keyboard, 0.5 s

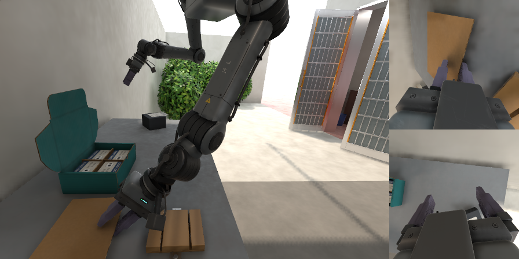R -361 87 1000, -49 85 -20, -37 0 93, 94. L -168 333 315, -70 71 -8, 70 71 10, 29. Base. Camera 362, 1 32 95, 100 -5 0

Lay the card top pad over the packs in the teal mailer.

L> a1 r6 s1 x19
